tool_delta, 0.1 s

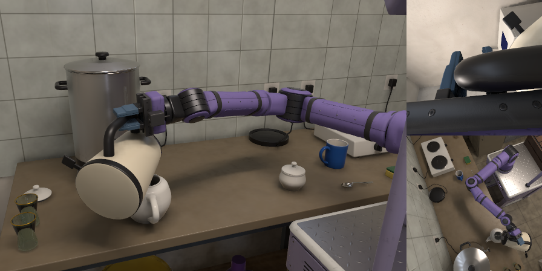R -189 277 825, -88 6 -47, 2 100 8, 23. Camera 611, 1 36 93, 100 -2 0

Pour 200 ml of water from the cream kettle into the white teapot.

R505496495503500503477
